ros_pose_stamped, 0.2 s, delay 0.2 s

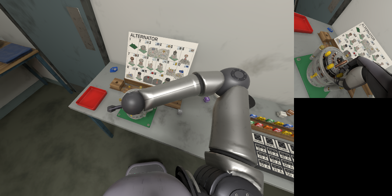R 403 10 176, 4 0 -100, 98 -17 4, 8, tips 13 25 104, 13 54 106, 6 37 58, -9 34 52. Base. Head -6 54. Camera 123 -8 613, 58 -6 -81, -10 -100 0
pose: {position: {x: 0.4026, y: 0.0103, z: 0.1756}, orientation: {x: 0.766, y: 0.642, z: 0.014, w: 0.014}}
gripper: {position: 0.0082}
thumb: {thumb_x: 0.0127, thumb_y: 0.0249, thumb_z: 0.1043}
index: {index_x: 0.0129, index_y: 0.0544, index_z: 0.1056}
middle: {middle_x: 0.0058, middle_y: 0.0369, middle_z: 0.0579}
ring: {ring_x: -0.0086, ring_y: 0.0341, ring_z: 0.0525}
base: {forward: 0.0000, left: 0.0000, turn_left: 0.000}
head: {pan: -0.098, tilt: 0.949}

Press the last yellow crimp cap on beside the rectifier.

pose: {position: {x: 0.4039, y: 0.0086, z: 0.1952}, orientation: {x: 0.766, y: 0.643, z: 0.005, w: 0.005}}
thumb: {thumb_x: 0.0128, thumb_y: 0.0243, thumb_z: 0.1044}
index: {index_x: 0.0126, index_y: 0.0546, index_z: 0.1056}
middle: {middle_x: 0.0048, middle_y: 0.0369, middle_z: 0.0596}
ring: {ring_x: -0.0086, ring_y: 0.0338, ring_z: 0.0551}
base: {forward: -0.0001, left: -0.0002, turn_left: 0.000}
